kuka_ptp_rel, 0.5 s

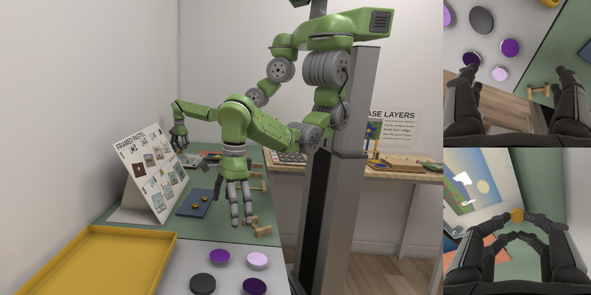R joints 34 39 10 48 135 119 139, 538 -531 49, -4 -6 -100, 82 -57 0, 20, tips 19 -17 147, 18 18 147, -18 7 143, -18 -7 143. L joints 31 -24 80 59 64 -153 133, 411 392 139, 0 0 -100, 17 -98 0, 126, tips 18 74 147, 18 -74 147, -18 -74 147, -18 74 147. Torso joints 727. Base. Camera 549 1036 478, -16 -95 -26, -99 15 4

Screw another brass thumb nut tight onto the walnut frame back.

R: PTP_REL {A1 0.04, A2 0.57, A3 -0.85, A4 0.44, A5 -0.87, A6 1.91, A7 13.38}
R: GRIP(24.5)
R: SET_thumb({thumb_x -0.2, thumb_y -11.9, thumb_z 3.3})
R: SET_index({index_x 0.0, index_y 16.8, index_z 5.1})
R: SET_middle({middle_x 0.0, middle_y 5.3, middle_z 1.0})
R: SET_ring({ring_x 0.0, ring_y -5.3, ring_z 1.0})
